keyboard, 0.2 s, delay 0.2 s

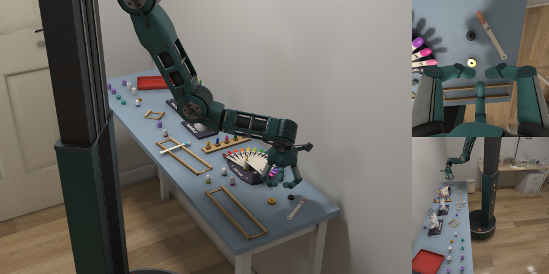R 225 1007 1421, 0 100 0, -14 0 -99, 20, tips 0 -18 136, 16 9 136, -16 9 136. Base. Camera 1870, 0 50 86, 100 1 0

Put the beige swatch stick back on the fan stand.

> d7 s16 e22
